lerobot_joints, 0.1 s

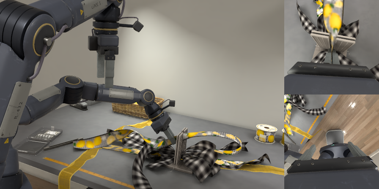R joints -50 32 2 57 -14 106 50, 372 61 444, 0 0 -100, 0 -100 0, 110. L joints 38 69 54 45 -45 51 133, 737 352 96, 52 -33 -79, -58 -81 -5, 2. Torso joints 576. Camera 212 -756 631, 30 91 -27, 95 -30 5
{"right_j1.pos": -49.9, "right_j2.pos": 32.2, "right_j3.pos": 2.1, "right_j4.pos": 57.5, "right_j5.pos": -13.9, "right_j6.pos": 105.9, "right_j7.pos": 49.8, "right_grip.pos": 100, "left_j1.pos": 37.9, "left_j2.pos": 68.6, "left_j3.pos": 54.0, "left_j4.pos": 45.2, "left_j5.pos": -45.0, "left_j6.pos": 51.0, "left_j7.pos": 133.3, "left_grip.pos": 2, "t1.pos": 575.9}

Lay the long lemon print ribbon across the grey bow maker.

{"right_j1.pos": -49.9, "right_j2.pos": 32.2, "right_j3.pos": 2.1, "right_j4.pos": 57.5, "right_j5.pos": -13.9, "right_j6.pos": 105.9, "right_j7.pos": 49.8, "right_grip.pos": 100, "left_j1.pos": 38.4, "left_j2.pos": 69.3, "left_j3.pos": 53.7, "left_j4.pos": 45.5, "left_j5.pos": -44.9, "left_j6.pos": 49.9, "left_j7.pos": 132.8, "left_grip.pos": 1, "t1.pos": 575.9}
